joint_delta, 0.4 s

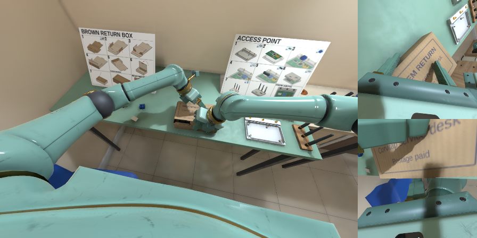R joints 87 30 -105 111 88 -56 -82, 409 -10 877, 5 44 -90, 4 -90 -44, 0. L joints 65 19 -68 75 104 -74 -161, 534 -16 880, 1 -61 -79, -73 -55 41, 84. Torso joints 329. Base. Camera 138 13 1352, 53 10 -84, 19 -98 0

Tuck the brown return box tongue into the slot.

R509501505497512497495500 L500500498503497500504499 B500500500
